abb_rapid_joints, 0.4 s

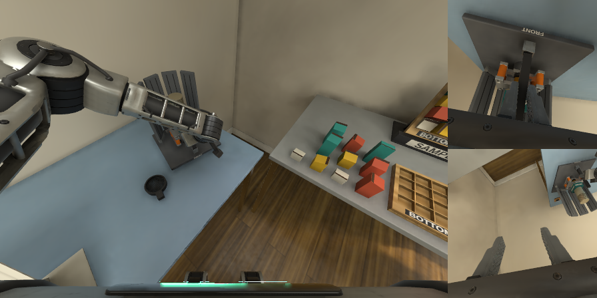R joints 135 58 -110 55 128 -85 142, 537 -407 533, 53 46 -71, -64 76 1, 59. L joints 94 11 -126 92 53 -80 -50, 531 122 119, 57 41 -71, -58 81 1, 15. Torso joints 468. Base. Head 0 50. Camera 117 0 537, 64 0 -77, 0 -100 0
T_ROB_R: MoveAbsJ [135.3,57.6,-110.1,55.4,128.5,-84.9,142.4], vmax, fine, tool0;
T_ROB_R: g_MoveTo 59.1;
T_ROB_L: MoveAbsJ [94.2,11.3,-125.6,91.9,53.3,-80.1,-50.1], vmax, fine, tool0;
T_ROB_L: g_MoveTo 15.0;
Set_torso [468.2];
Set_base [0.0,0.0,0.0];
Set_head [0.0,49.9];

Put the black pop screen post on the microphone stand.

T_ROB_L: MoveAbsJ [93.1,11.1,-126.3,91.6,51.7,-79.5,-49.1], vmax, fine, tool0;
T_ROB_L: g_MoveTo 8.1;
Set_base [-0.1,0.0,0.0];
